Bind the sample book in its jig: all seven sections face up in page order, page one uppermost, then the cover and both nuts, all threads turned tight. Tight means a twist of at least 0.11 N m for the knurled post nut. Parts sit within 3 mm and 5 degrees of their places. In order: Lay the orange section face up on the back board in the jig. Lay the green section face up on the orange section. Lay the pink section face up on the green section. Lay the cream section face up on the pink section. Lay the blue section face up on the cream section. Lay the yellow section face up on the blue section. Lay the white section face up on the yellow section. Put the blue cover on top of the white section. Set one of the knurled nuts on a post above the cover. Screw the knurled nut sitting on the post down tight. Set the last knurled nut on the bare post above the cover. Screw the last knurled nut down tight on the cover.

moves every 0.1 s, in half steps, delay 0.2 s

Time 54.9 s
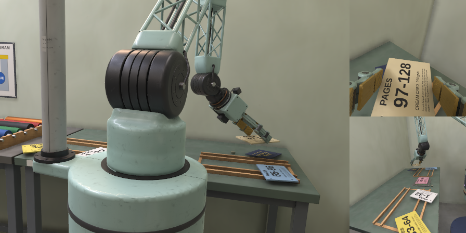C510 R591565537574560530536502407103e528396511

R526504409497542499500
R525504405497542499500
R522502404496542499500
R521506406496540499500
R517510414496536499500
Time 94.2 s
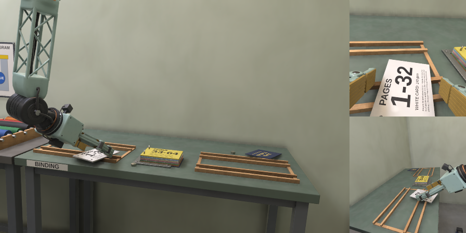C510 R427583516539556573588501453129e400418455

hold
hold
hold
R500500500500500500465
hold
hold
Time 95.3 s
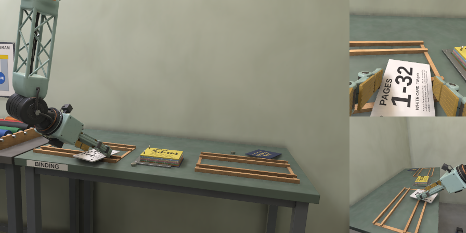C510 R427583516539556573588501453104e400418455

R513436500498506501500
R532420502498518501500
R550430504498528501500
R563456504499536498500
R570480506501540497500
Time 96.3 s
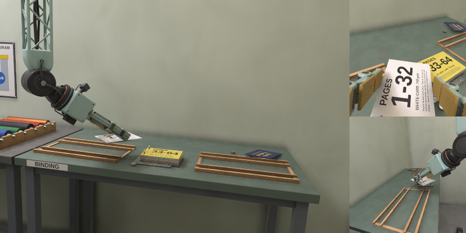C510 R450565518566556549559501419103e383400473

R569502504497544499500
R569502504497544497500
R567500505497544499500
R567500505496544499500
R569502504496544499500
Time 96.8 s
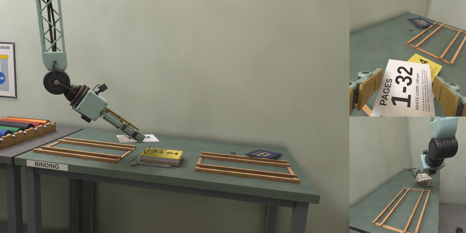C510 R468566519579556523526502404103e379402490

R567502505497542499500
R563506506497540499500
R556510504497536499500
R546516503499530496500
R530522502499520496500
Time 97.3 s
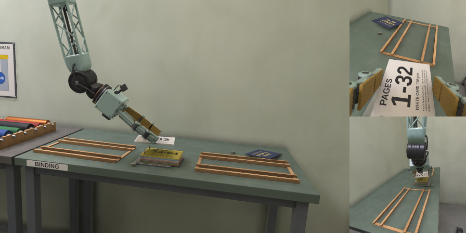C510 R485566520582557493492500400103e378408504

R517522500499512498500
hold
hold
hold
R500500500
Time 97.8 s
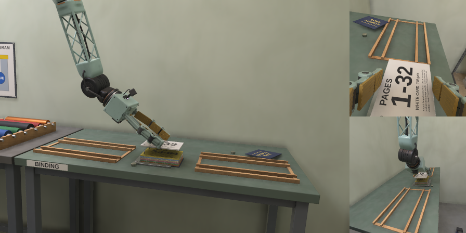C510 R490570520581557485481500402103e380414510

R502506499
R502516499499498498500
R502522499501498497500
R500518500
R498514501
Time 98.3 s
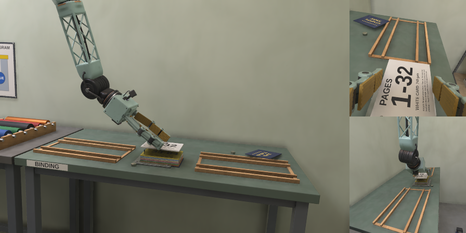C510 R490573520582556485482500402103e382416510

R500512500
R500512500
R500512500
R500508500
hold
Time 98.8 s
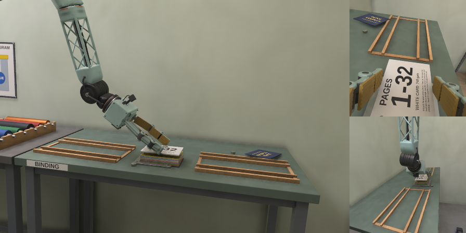C510 R490576520582556486482501402103e383419511

hold
hold
hold
R500506500
R500512500
R500510500
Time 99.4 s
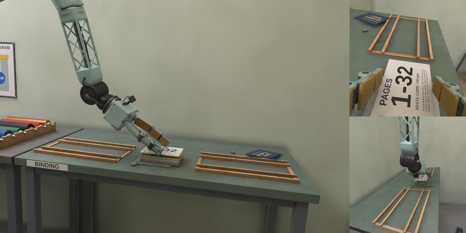C510 R490577520582556486482501402103e384419511

hold
hold
R500502500500500500523
hold
hold
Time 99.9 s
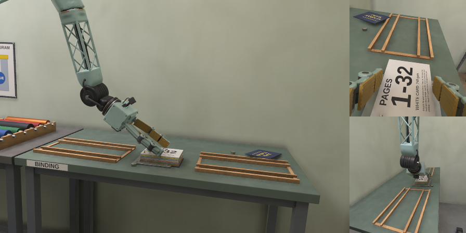C510 R490578520582556486482501402103e384421511

hold
hold
hold
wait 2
R495474504500498500507
R487450511498496501500
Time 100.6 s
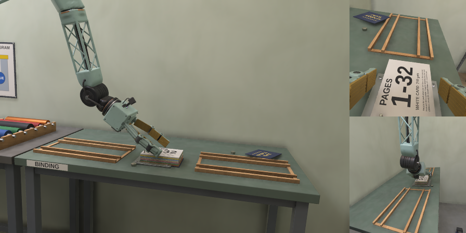C510 R490578520582556486482501402127e384421511

R462436530499488503500
R439448550499478503500
R422468563499472503500
R414488570499468503500
R411502575499466503500
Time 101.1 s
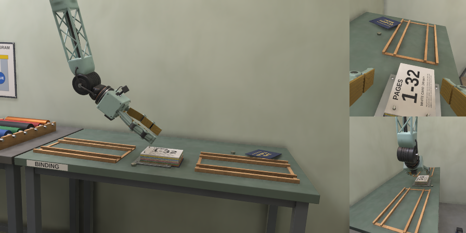C510 R478566529582556497496499400134e374408511

R411500573499466503500
R411502573499466504500
R411502575499464504500
R410500575499464504500
R410500575499464504500
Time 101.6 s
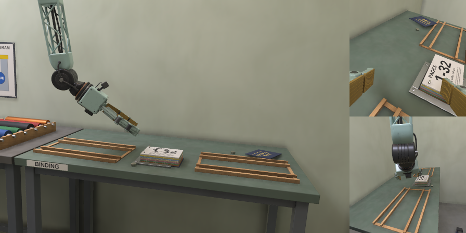C510 R455566548579558519525497403134e365402515

R409502573499464504500
R411502573499464504500
R411500575499464504500
R410500575499464504500
R410500575499464504500
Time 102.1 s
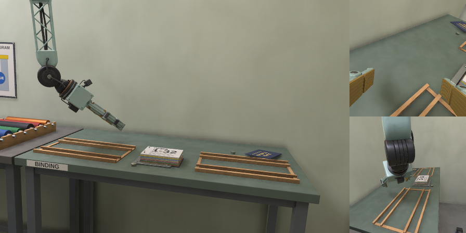C510 R431566567569560540552496415134e357398520

R409502573499462504500
R416504569499464504500
R424510562499468504500
R444520547501476504500
R464528529501482504500
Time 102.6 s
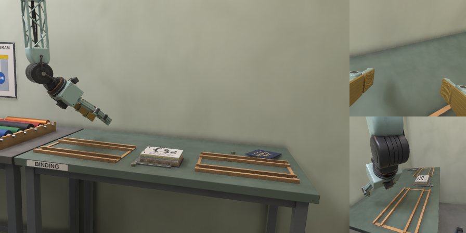C510 R409566584555563556574495433134e350397525

R484522514
R494508506
hold
hold
hold
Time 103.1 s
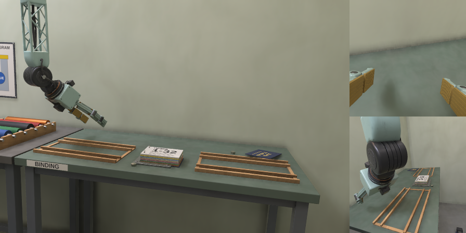C510 R404570588550563560579496439134e352399527

B500497500
B501492500
B503486500
B504481500
B504475500
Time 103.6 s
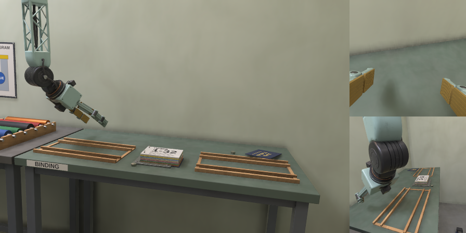C510 R407570588549563560579496439134e355400527

B504470500
B505465500
B507460500
B508455501
R502502499 B508451501
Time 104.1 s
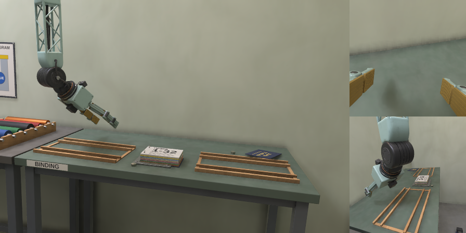C510 R423570585549563560579496439134e371400524

B508447500
B509443500
B510440500
B511437500
B511434500
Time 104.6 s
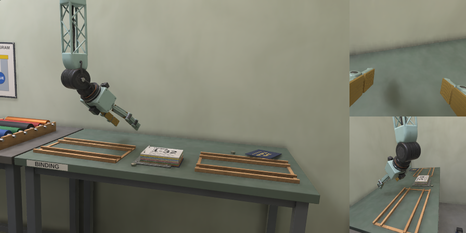C510 R451570580549563560579497439134e399400518

B511431500
R500500500 B511429501
B512428501
B512427500
B512427500
